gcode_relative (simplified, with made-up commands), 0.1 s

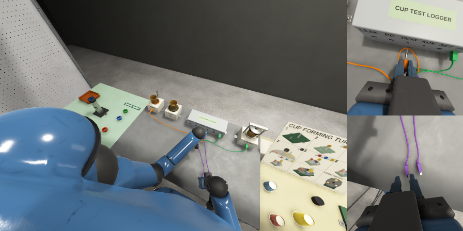R 288 -76 57, 23 11 -97, 43 -90 0, 26. L 582 40 54, 53 -1 -84, -2 -100 0, 12. Base. Camera 100 32 815, 57 26 -78, 41 -91 0

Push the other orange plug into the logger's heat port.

T2 G91 G1 X2.9 Y0.2 Z-0.7 A0.0 B0.0 C0.0 S0.4
